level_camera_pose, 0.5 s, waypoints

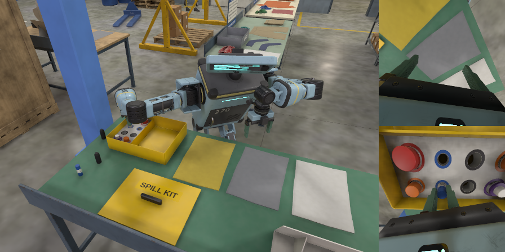R -389 918 1295, 1 100 1, -14 1 -99, 22. L 325 749 962, 0 100 0, 96 0 29, 110. Base. Camera 996, -1 59 81, 100 1 0
R403729574501600501486501401022 L581687490500600500596500529110 B500500500

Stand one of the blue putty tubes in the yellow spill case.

R403733574500600501486501401016
